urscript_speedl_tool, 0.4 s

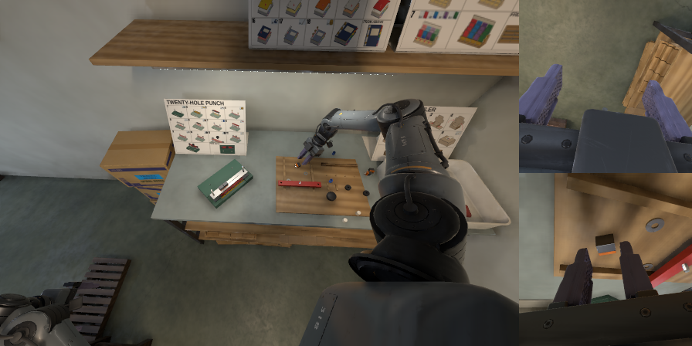R 235 761 563, -42 89 -19, 41 0 -91, 33. L -537 663 -63, 0 100 0, 0 0 100, 94. Base. Camera 814, 0 85 53, 100 0 0

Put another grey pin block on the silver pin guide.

speedl(in_tool([0.001, 0.000, 0.063, 0.00, 0.00, 0.00]), a=5) # right
rq_move(164) # right
speedl(in_tool([0.000, 0.000, 0.000, 0.00, 0.00, 0.00]), a=5) # left
rq_move(0) # left
set_base([0.000, 0.000, 0.000])
